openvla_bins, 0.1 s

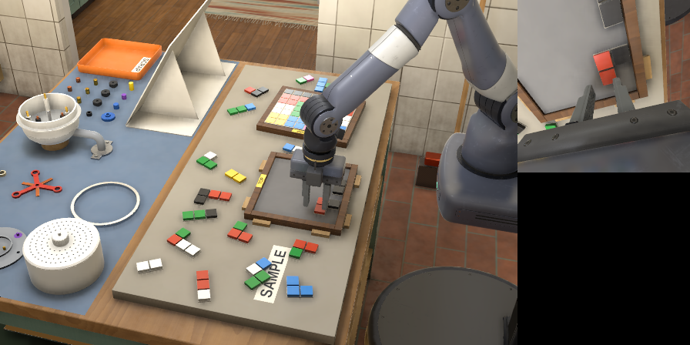R 126 64 1509, 0 79 61, 96 16 -22, 31. Base. Camera 1035, 0 -80 -61

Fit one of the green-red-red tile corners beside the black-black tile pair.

113 131 123 128 131 130 148 128 128 128
